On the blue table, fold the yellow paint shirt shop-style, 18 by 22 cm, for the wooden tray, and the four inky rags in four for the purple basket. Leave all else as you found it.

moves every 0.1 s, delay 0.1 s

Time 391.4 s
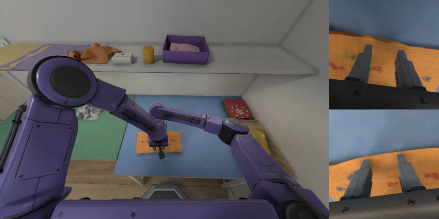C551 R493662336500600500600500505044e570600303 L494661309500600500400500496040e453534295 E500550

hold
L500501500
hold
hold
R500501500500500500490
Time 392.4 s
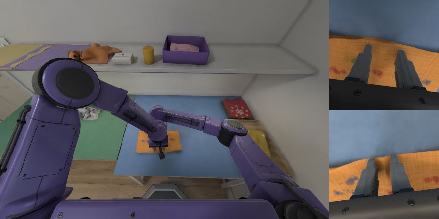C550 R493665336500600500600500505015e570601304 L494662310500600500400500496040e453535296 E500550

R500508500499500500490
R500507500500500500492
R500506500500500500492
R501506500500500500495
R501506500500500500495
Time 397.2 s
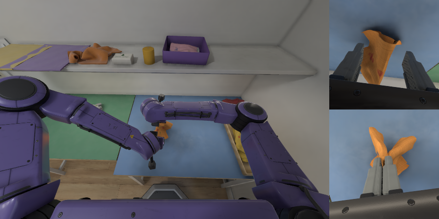C551 R494625338508588547599500484006e574576308 L491637315510582556401501517066e414548298 E500550

R505472506516509496500 L499486517518509496500
R506474507517509496500 L501488518518509496500
R506476507517510496500 L502490519519509496500
R506478508517510495500 L503492520518510495500
R506480508517510494500e483477498 L504494521518510494500
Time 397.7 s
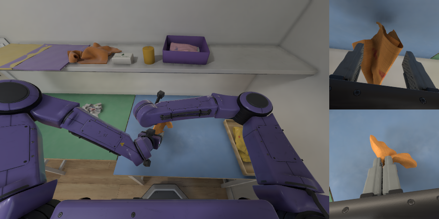C551 R497615340518576562596500472006e569565308 L491632321521567571404501528066e409551296 E500550

R506482508517510493500 L505495523517510493500
R506484508517510493500 L507496524517510493500
R506485508515510494500 L507497523516510494500
R506489507513508495500 L507498520513508495500
R504492505509506496500 L505499514509506496500
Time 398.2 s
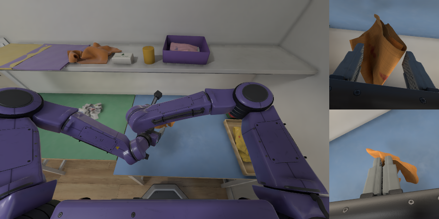C551 R499609343534558574591500459002e561556306 L493631331537547580409501541066e405557296 E500550

hold
L501499503503502499500
hold
hold
hold
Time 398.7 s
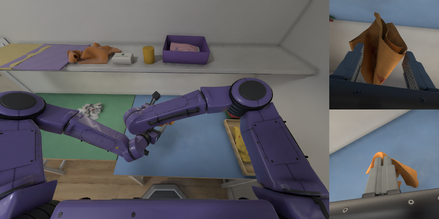C551 R500607344538553576589500455002e559554305 L494630333541540582411500545066e405558296 E500550

hold
hold
hold
hold
hold
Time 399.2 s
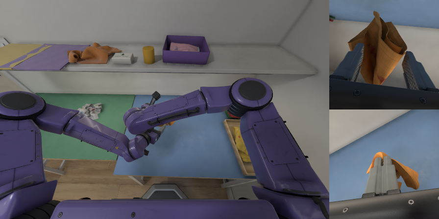C551 R500607344538553576589500455002e559554305 L494630333541540582411500545066e405558296 E500550

hold
hold
hold
hold
hold
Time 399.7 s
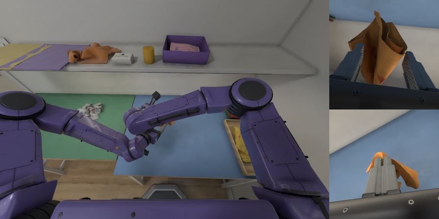C551 R500607344538553576589500455002e559554305 L494630333541540582411500545066e405558296 E500550

hold
hold
hold
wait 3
L500500501
L498501503
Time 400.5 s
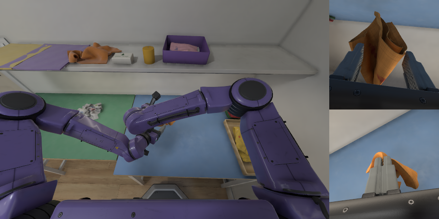C551 R500607344538553576589500455002e559554305 L494630333541540582411500545066e405558296 E500550

L495502507
L496503509e507488501
L498504511e518479504
L502504512e524478506
L504505512e522484506
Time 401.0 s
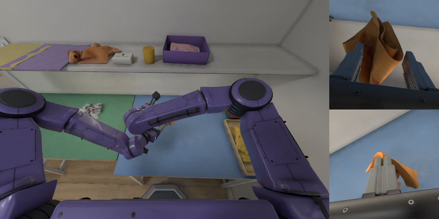C551 R500607344538553576589500455002e559554305 L493632338541540582411500545066e408553296 E500550

hold
hold
hold
hold
hold
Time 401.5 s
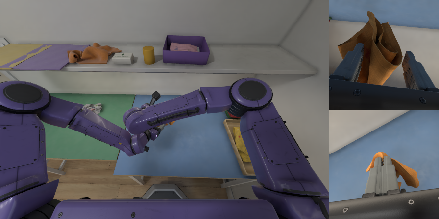C551 R500607344538553576589500455002e559554305 L494632339541540582411500545066e412551297 E500550

hold
hold
hold
L500500500
hold
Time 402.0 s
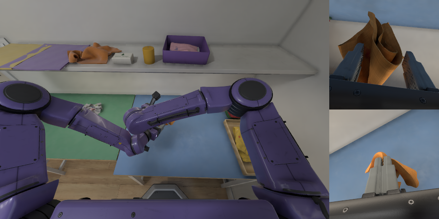C551 R500607344538553576589500455002e559554305 L494632339541540582411500545066e412551297 E500550

hold
hold
hold
hold
hold
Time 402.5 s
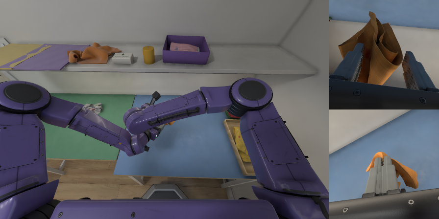C551 R500607344538553576589500455002e559554305 L494632339541540582411500545066e412551297 E500550

hold
hold
hold
hold
hold
hold
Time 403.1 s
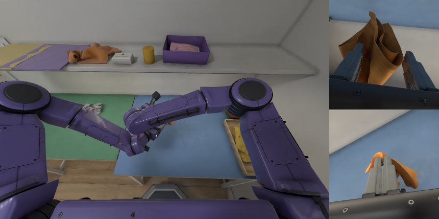C551 R500607344538553576589500455002e559554305 L494632339541540582411500545066e412551297 E500550

hold
hold
hold
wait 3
L500500500500500500460
L500500500500500500460
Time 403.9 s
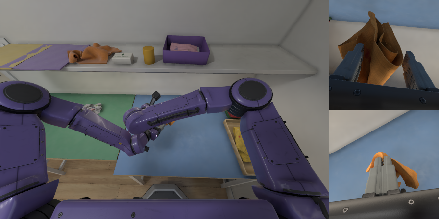C551 R500607344538553576589500455002e559554305 L494632339541540582411500545055e412551297 E500550

L500500500500500500460
L500500500500500500490
L500500500500500500492
L500499500500500500492
hold
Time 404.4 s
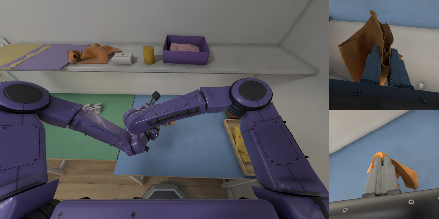C551 R500607344538553576589500455002e559554305 L494632339541540582411500545008e412551297 E500550

hold
hold
hold
hold
hold
hold
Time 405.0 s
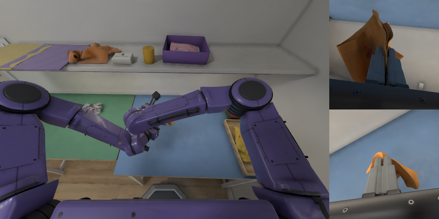C551 R500607344538553576589500455002e559554305 L494632339541540582411500545008e412551297 E500550

hold
hold
hold
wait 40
R503500500501502503500 L500500501500501503500
R507501501501503507500 L501500502500503506500
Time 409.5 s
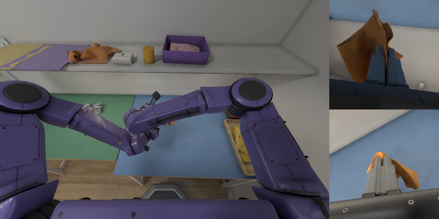C551 R500607344538553576589500455002e559554305 L494632339541541582411500545008e412551297 E500550

R512502502502506512500e519504502 L501500504501505511500
R515503503502507516500 L502500505501507515500
R517504503502509518500 L502499507502508517500
R517505503502509518500 L502499507502508518500
R516505502502509518500 L501498507502508519500
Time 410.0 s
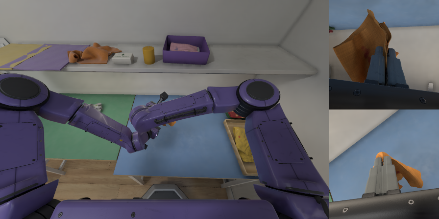C551 R505608345534558574584517448002e568555306 L494632341540546579416484552008e417543296 E500550

R515505502502509519500 L501498507502508519500e527471492
R515506501502509519500 L501498507502509519500e529472491
R515507501502509519500 L501499507502509519500
R515508501502509519500e527511497 L501499507502508518500
R514509501502509519500e525514497 L501499507501508518500
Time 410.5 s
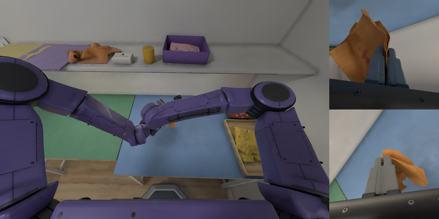C551 R511611346528564572569539439002e578558305 L495632344537554576430462561008e428532293 E500550

R513510501502510519500 L500498507501508518500
R512509501503510519500 L500498508502508519500
R511510500502509519500 L501498507502508519500
R510510500502509519500 L501498508502508519500
R509511500502509519500e523514494 L501498507502508519500e538484483
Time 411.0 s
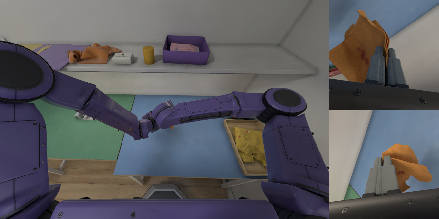C551 R516615346518568571545558432002e588563303 L495631347529562573451444567008e441525289 E500550

R509511500502509518500e522516493 L500498507502509518500e538486482
R508512500502509518500 L500498507502509518500e533489484
R507512500502509519500 L500498508502508519500e527493487
R506512500502509519500 L500498508502508519500e523495489
R505512500502509519500 L500498507501508519500e522497490
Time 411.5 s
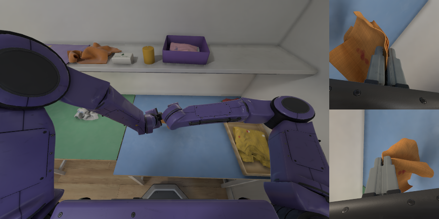C551 R519619347510570571523568430002e597569301 L495631350522566572473433570008e454521283 E500550

R504512500502509519500 L501498507501508518500e523497489
R504512500502509518500 L501497507502508518500e523498489
R503511500502508516500 L501498506502507515500e520499491
R502508500501506512500 L500498505501506512500e515500493
R501505500501504507500
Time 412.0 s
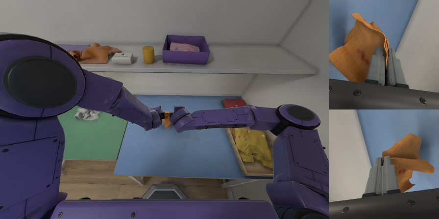C551 R520624347501570572496572430002e602574298 L495630353514569571498428570008e462520279 E500550

hold
hold
R499500500500500501500
hold
R500500500
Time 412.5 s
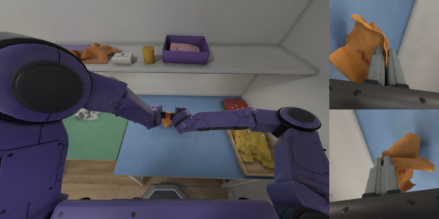C551 R521625347500569572491572431002e603575297 L495630353512569571502428570008e463520279 E500550

hold
hold
hold
hold
hold
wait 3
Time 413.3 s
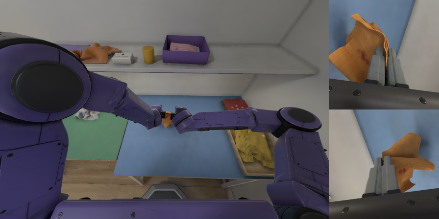C551 R521625347500569572491572431002e603575297 L495630353512569571502428570008e463520279 E500550

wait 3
R500500500500500500540
R500500500500500500540
R500500500500500500540
hold
hold
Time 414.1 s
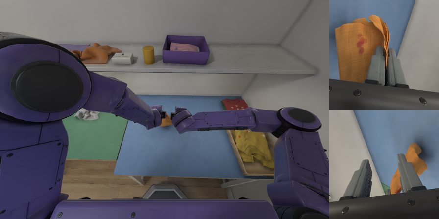C551 R521625347500569572491572431060e603575297 L495630353512569571502428570008e463520279 E500550

hold
hold
R500501500
R500502502
R500503503
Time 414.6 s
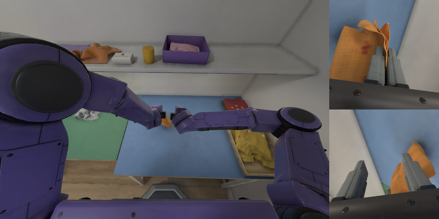C551 R521625347500569572491572431060e603575297 L495630353512569571502428570008e463520279 E500550

R500504504
hold
R500502502
hold
hold
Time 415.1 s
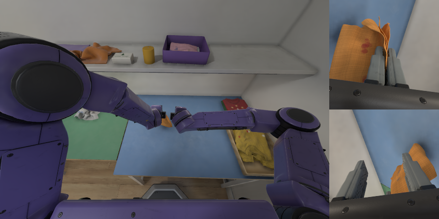C551 R521626348500569572491572431060e603575297 L495630353512569571502428570008e463520279 E500550

hold
hold
hold
hold
hold
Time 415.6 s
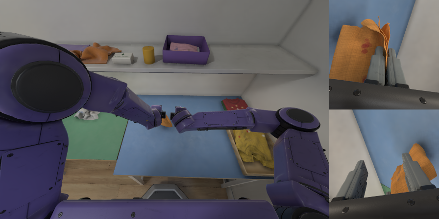C551 R521626348500569572491572431060e603575297 L495630353512569571502428570008e463520279 E500550

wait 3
L500500500e494501504
Le479503513
Le462507522
L500500500e450513528
Le444519530
